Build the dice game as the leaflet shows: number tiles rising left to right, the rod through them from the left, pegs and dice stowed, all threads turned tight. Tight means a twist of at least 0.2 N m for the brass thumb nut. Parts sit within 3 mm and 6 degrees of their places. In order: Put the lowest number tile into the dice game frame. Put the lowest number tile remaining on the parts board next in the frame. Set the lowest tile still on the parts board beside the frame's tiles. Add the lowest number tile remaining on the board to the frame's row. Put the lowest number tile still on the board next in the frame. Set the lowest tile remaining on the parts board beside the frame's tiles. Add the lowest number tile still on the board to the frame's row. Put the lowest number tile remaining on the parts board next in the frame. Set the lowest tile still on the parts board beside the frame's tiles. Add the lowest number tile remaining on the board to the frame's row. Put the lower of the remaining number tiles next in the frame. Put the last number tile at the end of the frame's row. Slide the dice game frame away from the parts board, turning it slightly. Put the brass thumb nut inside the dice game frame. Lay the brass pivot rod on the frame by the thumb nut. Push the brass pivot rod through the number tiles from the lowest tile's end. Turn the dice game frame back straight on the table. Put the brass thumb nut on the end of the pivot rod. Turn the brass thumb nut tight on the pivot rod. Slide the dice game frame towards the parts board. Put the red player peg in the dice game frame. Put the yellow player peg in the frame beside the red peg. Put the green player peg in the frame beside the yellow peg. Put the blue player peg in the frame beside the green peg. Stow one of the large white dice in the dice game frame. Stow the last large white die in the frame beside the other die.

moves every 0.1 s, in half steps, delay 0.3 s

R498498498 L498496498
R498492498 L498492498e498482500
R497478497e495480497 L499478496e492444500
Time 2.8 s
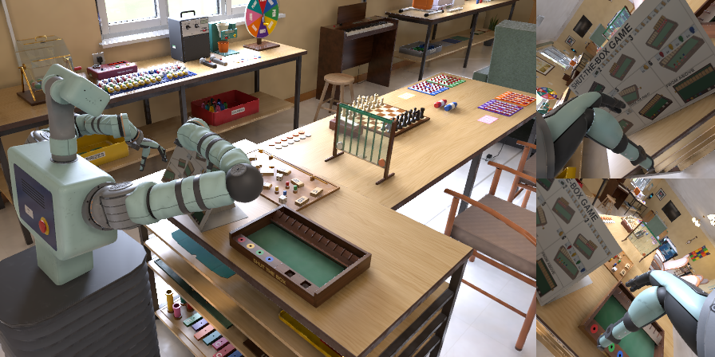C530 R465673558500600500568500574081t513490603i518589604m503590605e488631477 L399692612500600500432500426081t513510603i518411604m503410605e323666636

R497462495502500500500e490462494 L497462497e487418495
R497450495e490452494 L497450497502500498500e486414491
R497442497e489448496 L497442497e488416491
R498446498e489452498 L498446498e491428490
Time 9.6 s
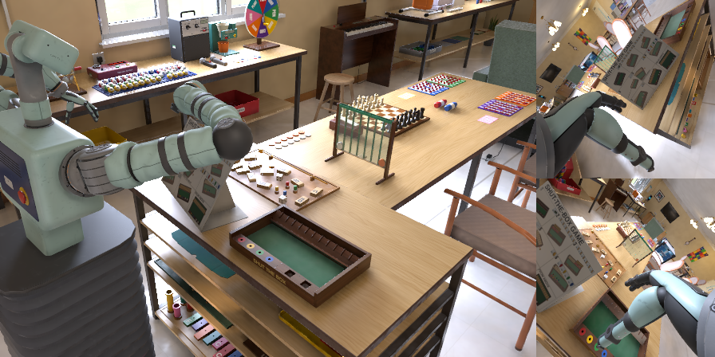C530 R465646558500600500567500574081t513490603i520589604m505590605e483602474 L332660636500600500405500470081t513510603i520411604m505410605e264587583

hold
hold
B500501496
B501502489
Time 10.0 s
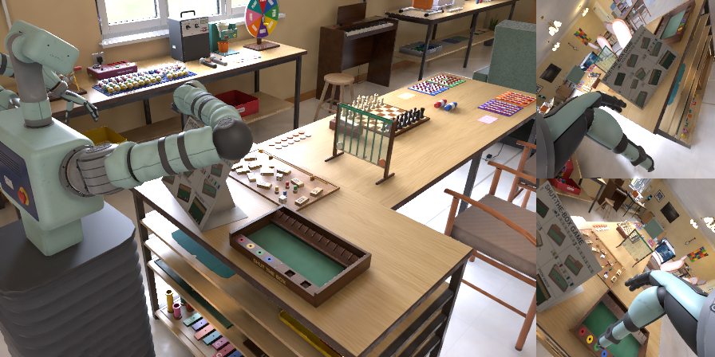C530 R465646558500600500567500574081t513490603i520589604m505590605e483602474 L332660636500600500405500470081t513510603i520411604m505410605e264587582

B501503480
B502504470
B502506461
B503507453
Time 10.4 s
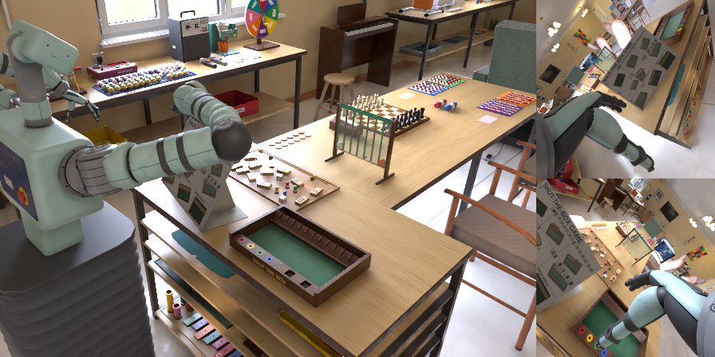C530 R465646557500600500569500573081t513490603i520589604m505590605e482602472 L334660636500600500404500471081t513510603i520411604m505410605e265587584

B503508446
B504509439
B504510433
B504511429
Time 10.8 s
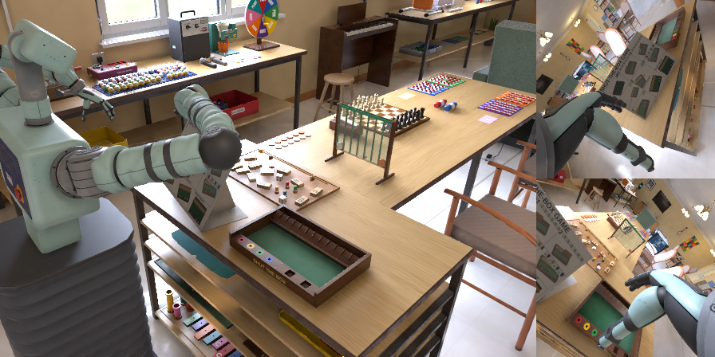C530 R469646547500600500577500564081t513490603i520589604m505590605e476602461 L348660641500600500402500483081t513510603i520411604m505410605e273587597

B505512425
B505512422
B505512421
B505512421
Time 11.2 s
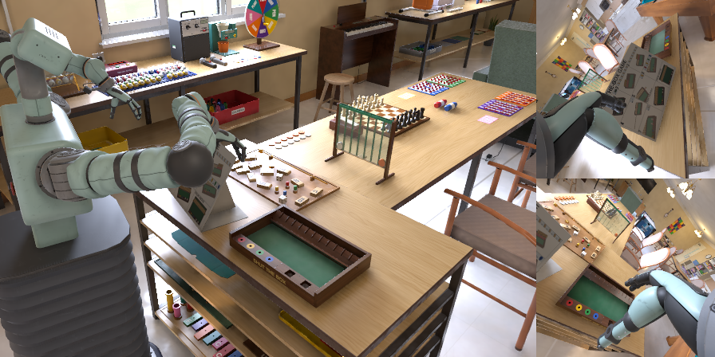C530 R473646528500600500588500548081t513490603i520589604m505590605e462602442 L373660645500600500400500503081t513510603i520411604m505410605e291587617

B505512421
B505512423
L498496498 B505511426
B505510431
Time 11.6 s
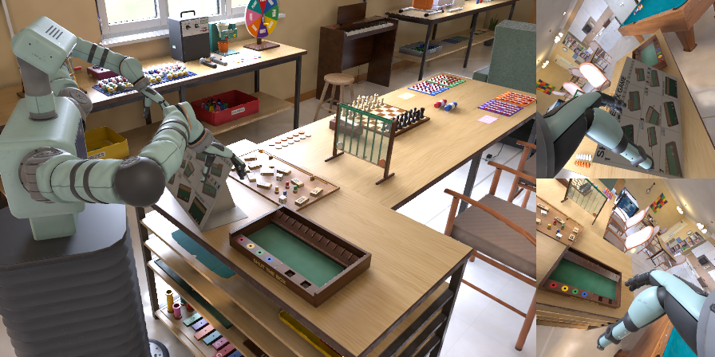C530 R472646506500600500597500525081t513490603i520589604m505590605e441602425 L403660644500600500404500527081t513510603i520411604m505410605e317587636

B504510436
B503509442
B503508448
B503507456
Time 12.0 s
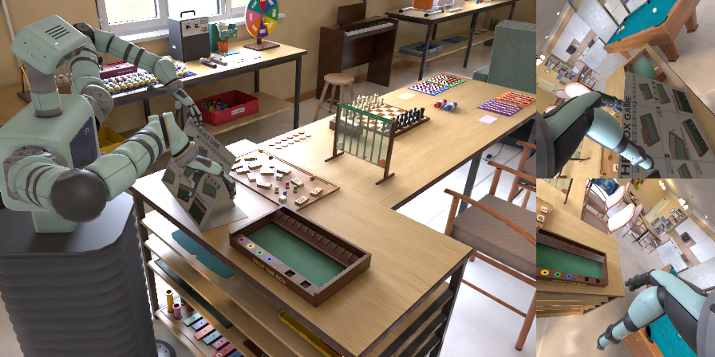C530 R467646485500600500600500502081t513490603i520589604m505590605e418602414 L431660635500600500412500548081t513510603i520411604m505410605e346587647

B502505465
B502504474
B501503483
B500501492
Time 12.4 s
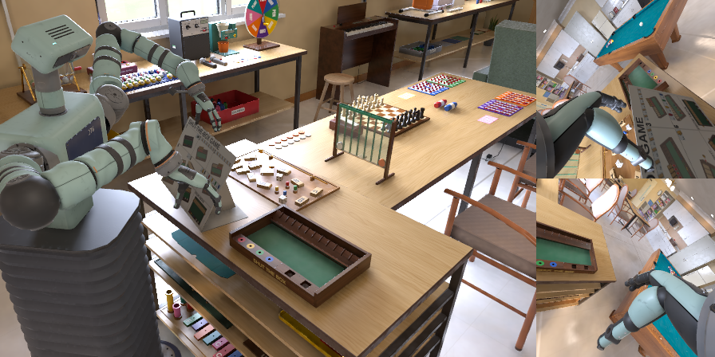C530 R460646472500600500599500486081t513490603i520589604m505590605e401602409 L449660626500600500421500562081t513510603i520411604m505410605e366587651

B500502493
B501505485
B501509472
B502513459
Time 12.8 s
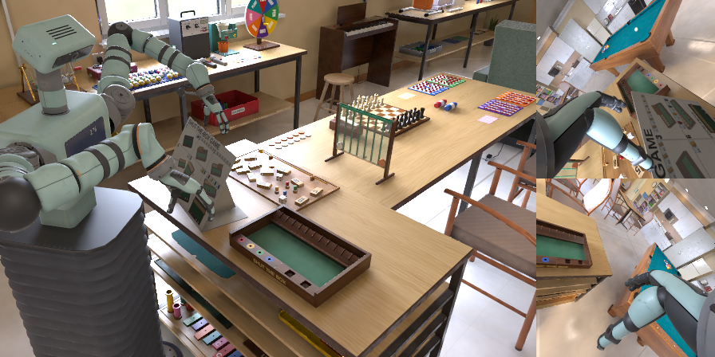C530 R458646467500600500598500480081t513490603i520589604m505590605e394602408 L455660621500600500425500566081t513510603i520411604m505410605e374587652

B503516448
B503519439
B503521433
B504522429
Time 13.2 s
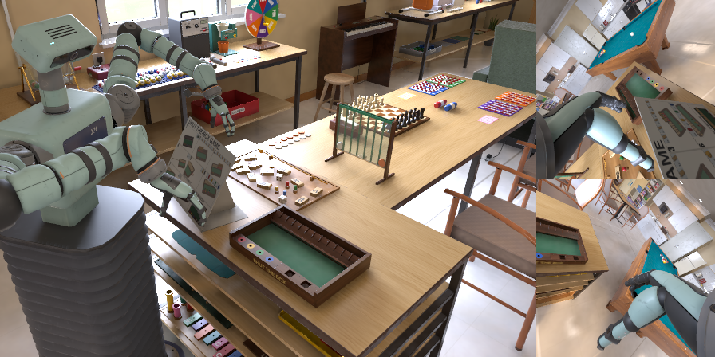C530 R453646462500600500596500472081t513490603i520589604m505590605e386602409 L463660616500600500431500572081t513510603i520411604m505410605e385587654

B504523426
B504523427
B504522430
B503520436
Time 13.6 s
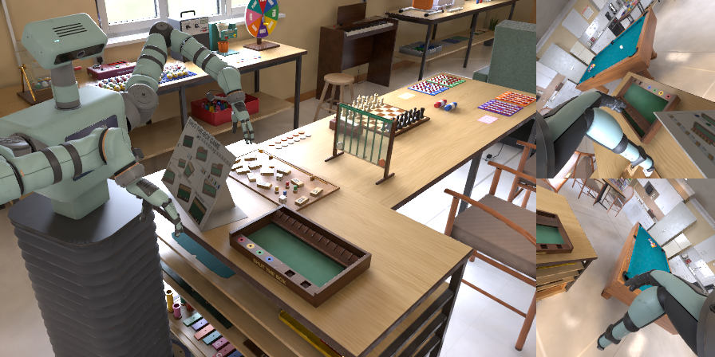C530 R441646454500600500589500454081t513490603i520589604m505590605e364602415 L482660603500600500447500584081t513510603i520411604m505410605e413587654

B502518444
B502515454
B502511466
B501506478
